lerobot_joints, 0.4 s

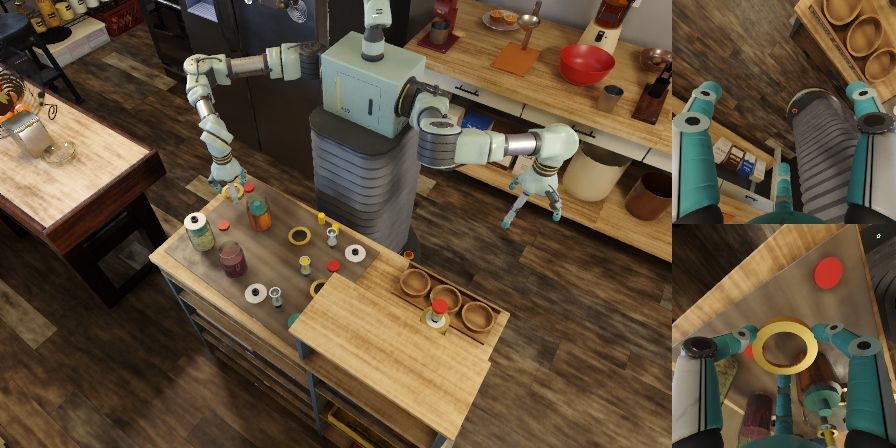R joints 91 50 -100 109 116 -97 -28, 467 -258 101, 0 0 -100, -46 89 0, 67, tips 0 -41 146, 37 21 146, -36 21 146. L joints 116 20 77 114 -82 -101 60, 163 586 281, 0 0 -100, 96 -27 0, 142, tips 0 82 147, 71 -41 147, -71 -41 147. Torso joints 382. Base. Camera 1094 626 1221, -50 -36 -79, -57 82 -1
{"right_j1.pos": 90.6, "right_j2.pos": 50.3, "right_j3.pos": -99.9, "right_j4.pos": 109.4, "right_j5.pos": 116.4, "right_j6.pos": -97.0, "right_j7.pos": -28.4, "right_grip.pos": 47, "right_thumb_x.pos": 0.0, "right_thumb_y.pos": -40.5, "right_thumb_z.pos": 146.1, "right_index_x.pos": 36.7, "right_index_y.pos": 21.1, "right_index_z.pos": 146.2, "right_middle_x.pos": -36.3, "right_middle_y.pos": 21.1, "right_middle_z.pos": 146.1, "left_j1.pos": 115.5, "left_j2.pos": 20.4, "left_j3.pos": 76.7, "left_j4.pos": 113.5, "left_j5.pos": -81.8, "left_j6.pos": -101.4, "left_j7.pos": 60.4, "left_grip.pos": 100, "left_thumb_x.pos": 0.0, "left_thumb_y.pos": 82.0, "left_thumb_z.pos": 146.6, "left_index_x.pos": 71.1, "left_index_y.pos": -41.0, "left_index_z.pos": 146.5, "left_middle_x.pos": -71.1, "left_middle_y.pos": -41.0, "left_middle_z.pos": 146.5, "t1.pos": 382.3, "forward.pos": 0.0, "left.pos": 0.0, "turn_left.pos": 0.0}

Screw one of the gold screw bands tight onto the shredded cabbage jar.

{"right_j1.pos": 98.0, "right_j2.pos": 42.3, "right_j3.pos": -98.3, "right_j4.pos": 91.0, "right_j5.pos": 128.8, "right_j6.pos": -105.2, "right_j7.pos": -34.6, "right_grip.pos": 37, "right_thumb_x.pos": 0.0, "right_thumb_y.pos": -11.8, "right_thumb_z.pos": 136.4, "right_index_x.pos": 0.3, "right_index_y.pos": 0.5, "right_index_z.pos": 129.5, "right_middle_x.pos": 0.0, "right_middle_y.pos": 0.5, "right_middle_z.pos": 129.3, "left_j1.pos": 115.5, "left_j2.pos": 20.4, "left_j3.pos": 76.7, "left_j4.pos": 113.5, "left_j5.pos": -81.8, "left_j6.pos": -101.4, "left_j7.pos": 60.4, "left_grip.pos": 100, "left_thumb_x.pos": 0.0, "left_thumb_y.pos": 82.0, "left_thumb_z.pos": 146.6, "left_index_x.pos": 71.1, "left_index_y.pos": -41.1, "left_index_z.pos": 146.5, "left_middle_x.pos": -71.1, "left_middle_y.pos": -41.0, "left_middle_z.pos": 146.5, "t1.pos": 382.3, "forward.pos": 0.0, "left.pos": 0.2, "turn_left.pos": 0.0}
